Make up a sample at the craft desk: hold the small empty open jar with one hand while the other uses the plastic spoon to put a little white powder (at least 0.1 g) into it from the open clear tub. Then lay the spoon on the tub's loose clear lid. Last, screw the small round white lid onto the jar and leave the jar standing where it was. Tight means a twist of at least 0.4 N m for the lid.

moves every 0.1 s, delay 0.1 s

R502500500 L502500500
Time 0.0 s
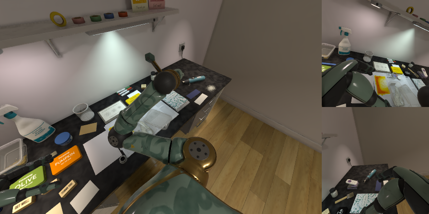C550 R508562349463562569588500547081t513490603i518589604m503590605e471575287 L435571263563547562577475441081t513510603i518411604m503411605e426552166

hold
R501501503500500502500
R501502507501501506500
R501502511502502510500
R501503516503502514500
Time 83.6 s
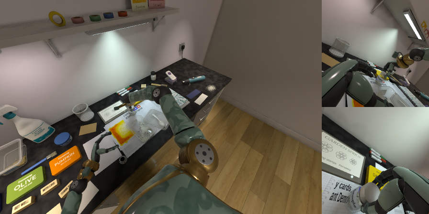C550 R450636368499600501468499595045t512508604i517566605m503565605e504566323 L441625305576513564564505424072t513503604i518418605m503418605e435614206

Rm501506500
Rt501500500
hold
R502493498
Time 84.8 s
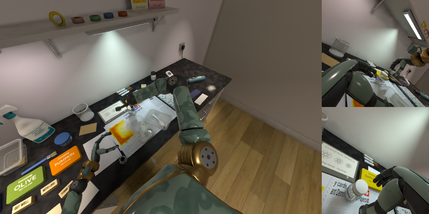C550 R458622359492599510468488594057t513504604i517574605m504573605e516555324 L441625305576513564564505423072t513503604i518418605m503418605e435615206

R510490484504500503500
R505496491
hold
hold
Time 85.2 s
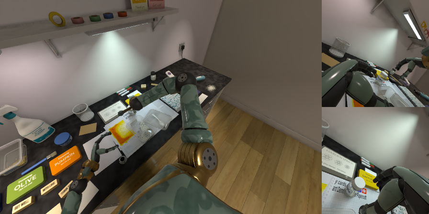C550 R461619353488598515469482593057t513504604i517574605m504573605e523553325 L441625306576513564564505424072t513503604i518418605m503418605e435615207

R501499499
hold
hold
hold
hold
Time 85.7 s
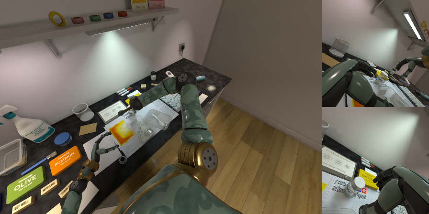C550 R461619354489598515469482593057t513504604i517574605m504573605e523553325 L441625305576513564564505424072t513503604i518418605m503418605e435615206

hold
hold
hold
hold
hold
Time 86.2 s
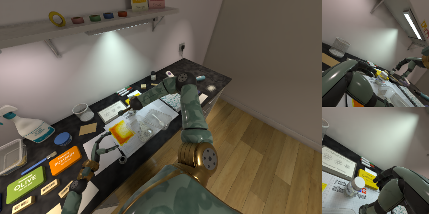C550 R461619354489598515469482593057t513504604i517574605m504573605e523553325 L441625305576513564564505424072t513503604i518418605m503418605e435615206

hold
hold
hold
hold
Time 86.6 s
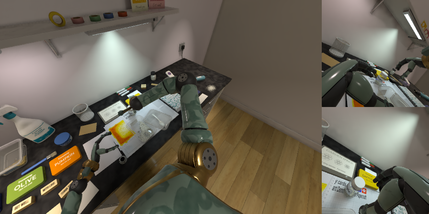C550 R461619354489598515469482593057t513504604i517574605m504573605e523553325 L441625305576513564564505424072t513503604i518418605m503418605e435615206

hold
hold
hold
hold
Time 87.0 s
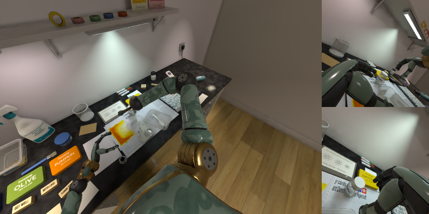C550 R461619354489598515469482593057t513504604i517574605m504573605e523553325 L441625305576513564564505424072t513503604i518418605m503418605e435615206

done
